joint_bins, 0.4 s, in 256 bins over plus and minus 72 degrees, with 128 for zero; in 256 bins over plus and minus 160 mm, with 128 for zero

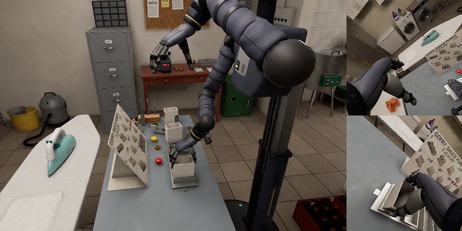R joints 24 4 -77 93 -12 -86 77, 385 85 119, 0 -1 -100, 100 1 0, 89, tips 15 -4 125, 21 100 125, 4 100 125, -12 99 122, -28 97 106. L joints 111 60 -73 126 85 -97 64, 441 219 611, 0 0 -100, -100 0 0, 96, tips 15 12 123, 21 -106 124, 4 -106 125, -13 -107 122, -28 -104 102. Torso joints 934. Base. Camera 514 927 807, -9 -88 -46, -99 11 -2

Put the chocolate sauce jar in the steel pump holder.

128 128 128 128 128 128 128 254 129 103 127 128 144 126 128 137 128 127 136 127 128 130 127 128 128 128 128 128 128 128 255 128 128 128 128 128 128 128 128 128 128 128 128 128 128 128 128 128 128 128
